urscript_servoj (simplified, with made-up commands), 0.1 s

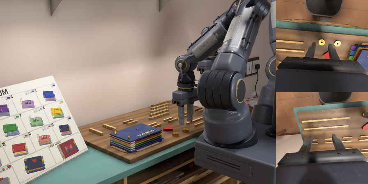R joints 2 19 9 114 -29 53 24, 398 -209 159, 0 0 -100, -1 100 0, 63. L joints -79 68 -62 115 56 50 -12, 350 3 69, 0 0 -100, -1 100 0, 40. Torso joints 580. Base. Camera -524 1078 519, 71 -67 -24, -69 -73 -2
right: servoj([0.0376, 0.3343, 0.1573, 1.9883, -0.5020, 0.9300, 0.4273])
right: rq_move(109)
left: servoj([-1.3856, 1.1871, -1.0773, 2.0064, 0.9739, 0.8662, -0.2079])
left: rq_move(163)
set_torso([0.580])
set_base([0.000, 0.000, 0.0000])

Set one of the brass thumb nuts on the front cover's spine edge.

left: servoj([-1.3511, 1.2148, -1.0290, 2.0043, 1.0116, 0.8201, -0.2312])
set_base([0.000, 0.000, -0.0001])
